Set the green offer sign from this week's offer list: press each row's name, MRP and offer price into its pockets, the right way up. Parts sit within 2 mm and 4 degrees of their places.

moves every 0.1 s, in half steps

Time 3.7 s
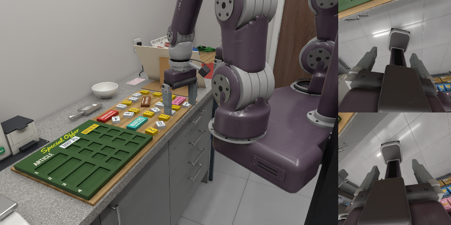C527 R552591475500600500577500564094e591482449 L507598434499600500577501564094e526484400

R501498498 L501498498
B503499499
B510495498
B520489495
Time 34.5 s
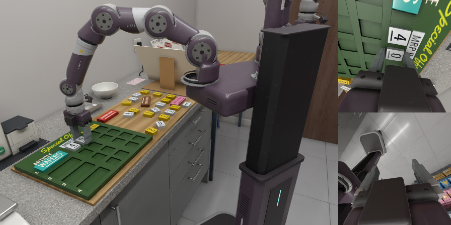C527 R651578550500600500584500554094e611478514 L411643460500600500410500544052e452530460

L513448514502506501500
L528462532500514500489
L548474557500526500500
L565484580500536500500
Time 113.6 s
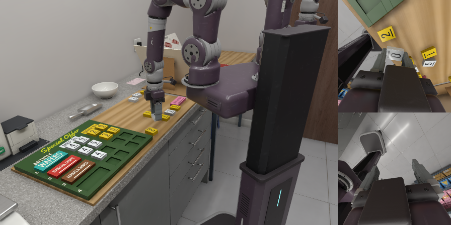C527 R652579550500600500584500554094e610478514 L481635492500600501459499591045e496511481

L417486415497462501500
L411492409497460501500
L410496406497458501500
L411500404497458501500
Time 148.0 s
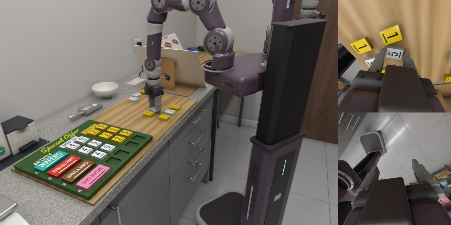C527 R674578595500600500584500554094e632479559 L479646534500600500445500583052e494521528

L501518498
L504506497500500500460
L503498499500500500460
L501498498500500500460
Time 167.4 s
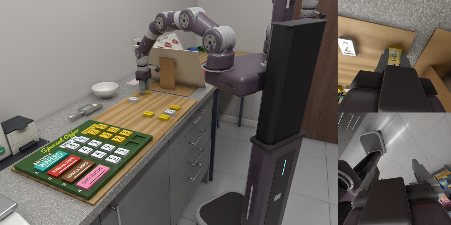C527 R674578595500600500584500554094e632479559 L459647597500600500543500590033e496546559

L500474500
L500452496
L500440479
L501444457
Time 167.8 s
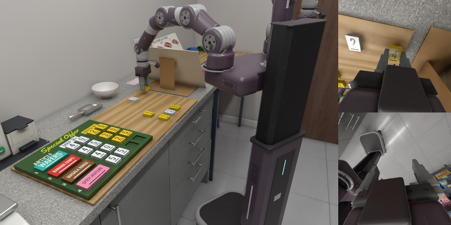C527 R674578595500600500584500554094e632479559 L459640595500600501543500590033e497538557

L501460425
L499474399
L498484377498500499500
L498490368
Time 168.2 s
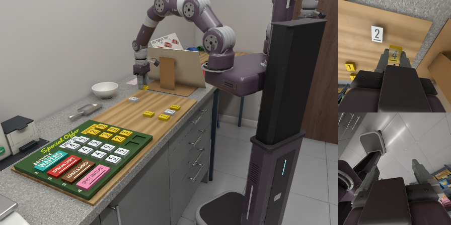C527 R674578595500600500584500554094e632479559 L459633576500600501543499590033e496526547

L501494363
L501496363
L501498363
L501498363
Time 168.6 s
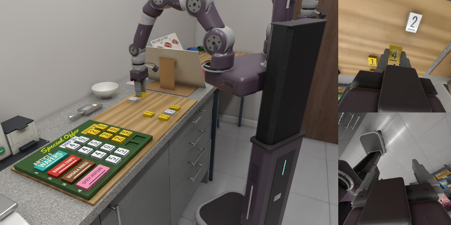C527 R674578595500600500584500554094e632479559 L460633548500600501544499590033e493518531

L500500365
L500500365497500501500
L500500365
L500498365
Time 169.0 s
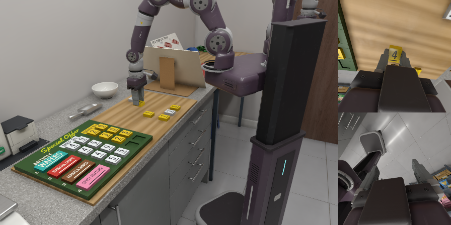C527 R674578595500600500584500554094e632479559 L460633520500600501544499590033e492514515

L500498365
L500500365
L501500363
L500500365
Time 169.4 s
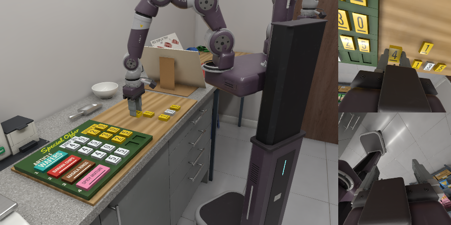C527 R674578595500600500584500554094e632479559 L461633492500600501544499590033e492514497

L500504365
L499508367
L500514378
L500518394497500501500
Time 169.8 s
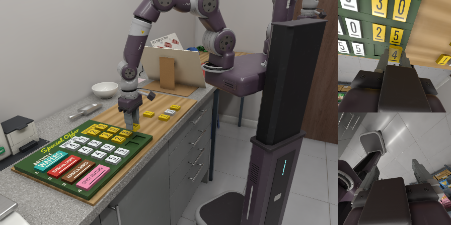C527 R674578594500600500584500554094e632479559 L462635465500600501544499590033e493517480

L500522422
L501522450
L499514477
L499504493
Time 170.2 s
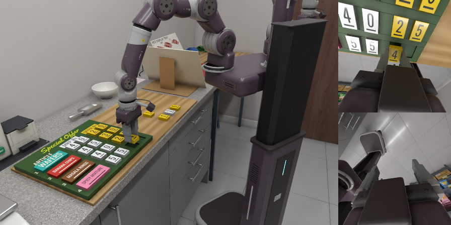C527 R674578594500600500584500554094e632479559 L462639453500600500544500590033e492522472

hold
hold
L501510503
L500522504
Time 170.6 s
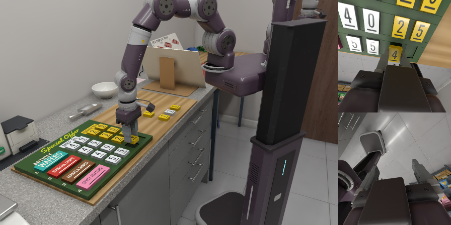C527 R674578595500600500584500554094e632479559 L462640453500600500544500590033e492523472

L500524504
L501520503
L502514501
L502512501
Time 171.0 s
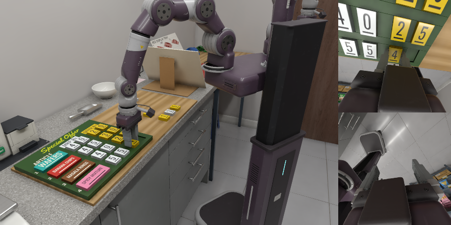C527 R674578594500600500584500554094e632479559 L462644454500600500544500590033e490527471

hold
hold
hold
L501504503500500500515
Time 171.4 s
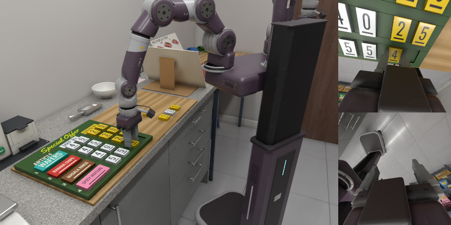C527 R674578595500600500584500554094e632479559 L462645454500600500544500590033e490527471

L501504503500500500507
hold
hold
L502494501
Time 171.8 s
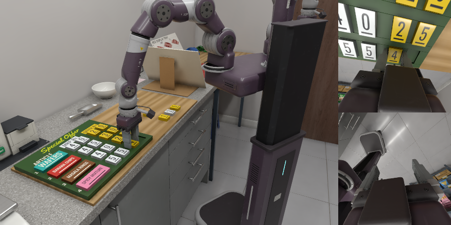C527 R674578594500600500584500554094e632479559 L462645454500600500544500590040e490528471

L502472501
L503450504
L508448518
L519460536
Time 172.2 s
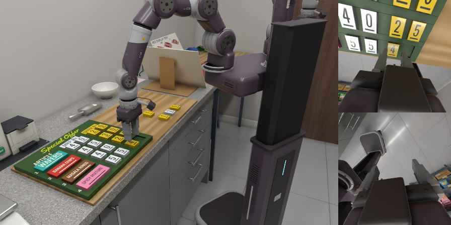C527 R674578594500600500584500554094e632479559 L463637456500600500544500590040e493521473

L534474562
L545484587
L553492606
L558494613
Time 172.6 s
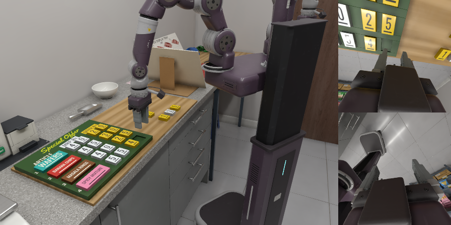C527 R674578594500600500584500554094e632479559 L472634475500600499544501590040e496514483

L560496614
L560498614
L559498616
L559498616
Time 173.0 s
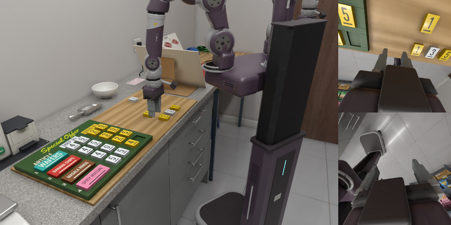C527 R674578595500600500584500554094e632479559 L483634499499600499544501590040e499509499

L562498615501500498500e525494587
Re498500499 L560500614e543500586
Re500498500 L559502616e558504585
Re502496501 L558506613e558510581
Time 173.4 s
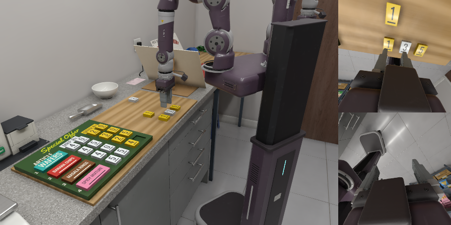C527 R674578595500600500584500554094e632479558 L495634523500600499544501590040e506509517

L554514604e542516576
L545520592e531522568
Re498502499 L533524569e528526548
Re500498500 L521524544e527526525
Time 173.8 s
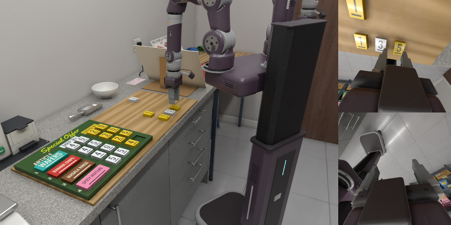C527 R674578595500600500584500554094e632479558 L503639540500600499544501590040e512513532

L511514522e515518511
L504504509e506506501
Le502502497
hold
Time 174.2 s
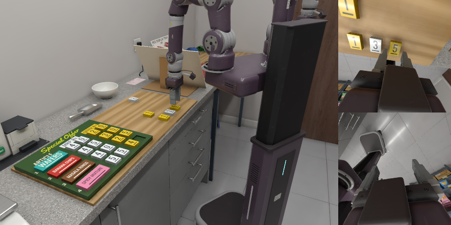C527 R674578595500600500584500554094e632479559 L504640542500600500544500590040e514515533

L498502499
L499518502
Re500498500 L498534503e494532510
Re500496500 L498536503500502500500e498536503
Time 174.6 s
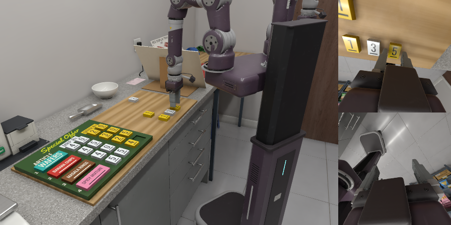C527 R674578595500600500584500554094e632479559 L503645543500600500544500590040e513519534

Re502496501 L500528500e504530497
L501516498e501518498
L501504498500500500460e500506500
Le500500500
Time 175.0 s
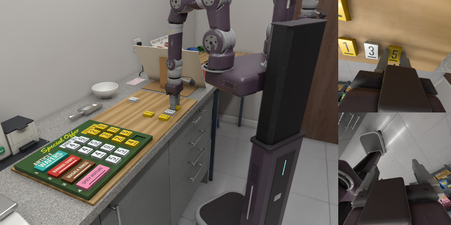C527 R674578595500600500584500554094e633478559 L504648542500600500544500590033e513523534

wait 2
L500496500
L500476500
L497452496
L491442483
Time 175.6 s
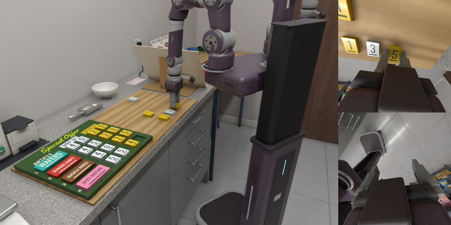C527 R674578595500600500584500554094e632478559 L503643542500600500544500590033e515518532

L484444463500500500500
L468458434
L453474412
L445488394
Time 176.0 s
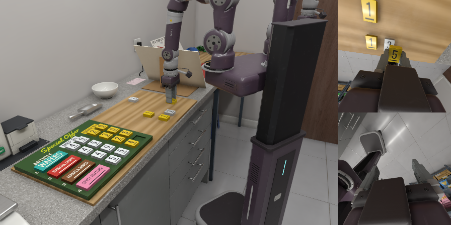C527 R674579595500600500584500554094e633478559 L498634530500600501545499589033e515510521

L441492384
L441496380497498501500
L441498380
L441500380
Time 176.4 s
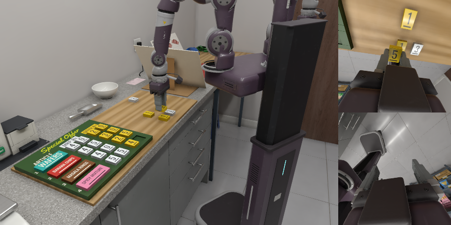C527 R674578595500600500584500554094e633478559 L486633506500600502544498590033e508510505

L441500380
L441504380
L442508383
L446514392497500501500
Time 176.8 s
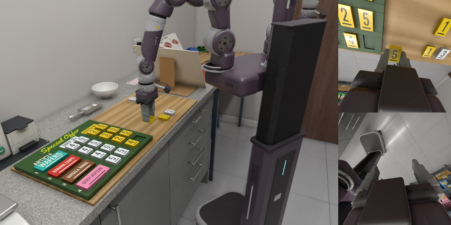C527 R674578595500600500584500554094e633478559 L475634481501600501544499590033e503514490

L454518406
L466522430
L478522453
L489514478
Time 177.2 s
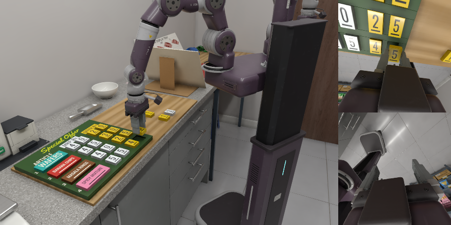C527 R674578594500600500584500554094e633478559 L468638466501600501544499590033e498521481

hold
L502500501
hold
hold
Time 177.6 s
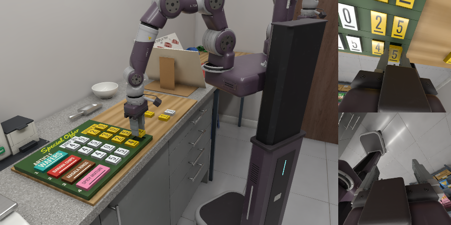C527 R674578595500600500584500554094e633478559 L467639465500600500544500590033e498522480

hold
Re506488506 L502512501
L502522501
L501524503
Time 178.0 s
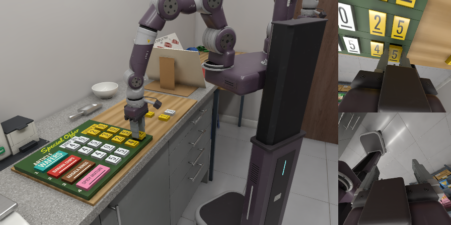C527 R674578595500600500584500554094e633477560 L467642465501600500544499590033e496523480

L501518503
L500514500
L500512500
hold
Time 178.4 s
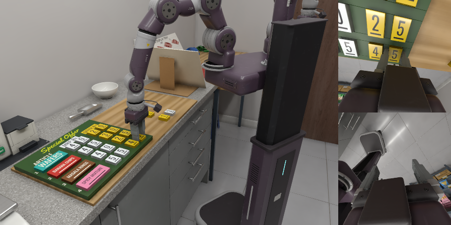C527 R674578595500600500584500554094e633477560 L467645465500600500544500590033e495526479

L502504501
hold
hold
L502504501502500501515
L502504501502500501507
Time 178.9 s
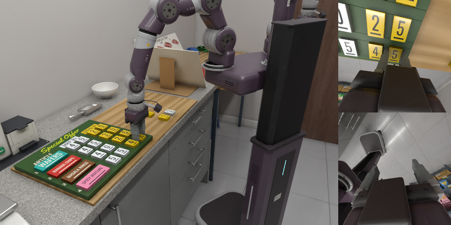C527 R674578595500600500584500554094e633477560 L467645465500600500544500590046e495526479

hold
hold
L499484502
L499460502
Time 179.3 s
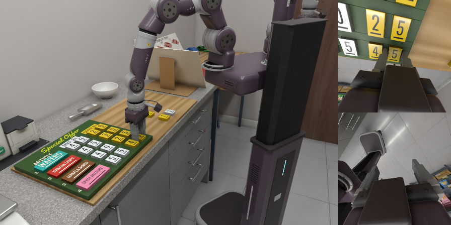C527 R674578594500600500584500554094e633477559 L467643465500600500544500590040e495526479

L503446502500500500540
L512448507500500500540
L524436511500500500540
L537408516
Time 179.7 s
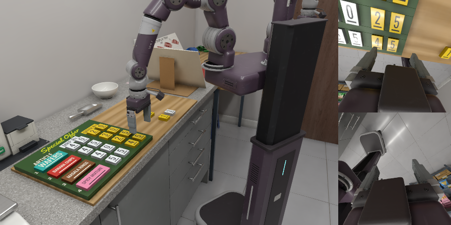C527 R674578594500600500584500554094e633477559 L470631466499600500544500590094e501516482

L546386521
L551378524
L544398520
L529432514
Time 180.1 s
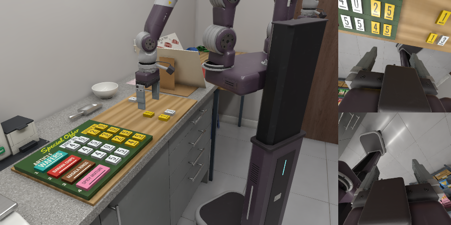C527 R674579595500600500584500554094e633477559 L480608471498600499544501590094e517498489

Re498500499 L515464506e518472508
L505486503
hold
hold
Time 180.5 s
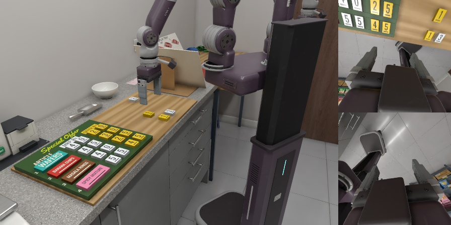C527 R674578594500600500584500554094e633477559 L481605471500600500544500590094e520494491

hold
hold
hold
hold
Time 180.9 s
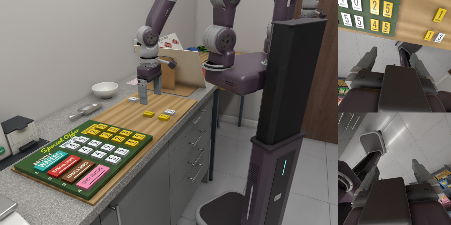C527 R674578595500600500584500554094e633477559 L481605471500600500544500590094e520494491

hold
hold
hold
hold
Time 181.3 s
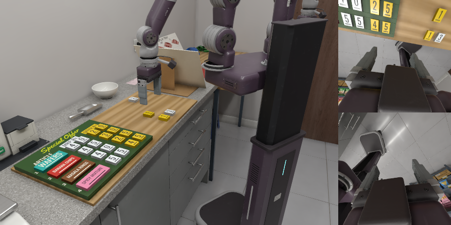C527 R674578595500600500584500554094e633477559 L481605471500600500544500590094e520494491

hold
